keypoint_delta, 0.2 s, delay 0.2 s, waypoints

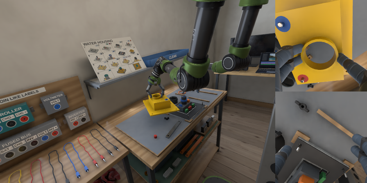R 408 482 1101, -1 100 -1, 99 1 -14, 109, tips 0 -64 146, 12 63 146, -12 62 147. L 77 375 873, 0 100 0, -99 0 10, 56, tips 0 35 144, 12 -38 146, -12 -39 146. Base. Camera 586, -5 35 94, 99 16 0

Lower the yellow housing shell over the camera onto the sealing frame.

R500500500496500501504501499t500500500i500500500m500500500 L617467545528501528477500471t500459482i500535490m500536490 B500500500
